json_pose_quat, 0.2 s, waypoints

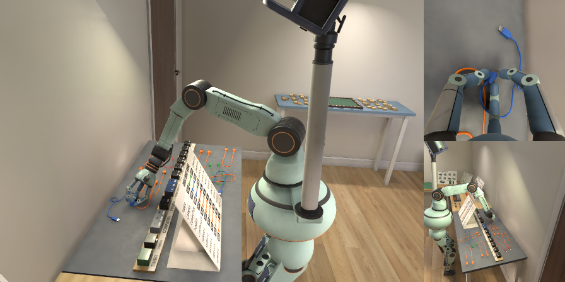R 602 -55 22, 41 54 -73, 89 -42 19, 22, tips 0 -19 147, 16 10 147, -17 9 146. Base. Camera 191 1072 843, 6 -91 -41, -100 -8 4
{"arm": {"position": [0.602, -0.055, 0.022], "rotation": [0.116, -0.767, -0.526, -0.349], "gripper": 0.022, "thumb": [0.000, -0.019, 0.147], "index": [0.016, 0.010, 0.147], "middle": [-0.017, 0.009, 0.146]}, "base": [0.000, 0.000, 0.000]}

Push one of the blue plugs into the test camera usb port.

{"arm": {"position": [0.602, -0.055, 0.021], "gripper": 0.021, "thumb": [0.000, -0.017, 0.147], "index": [0.015, 0.008, 0.147], "middle": [-0.015, 0.008, 0.147]}}
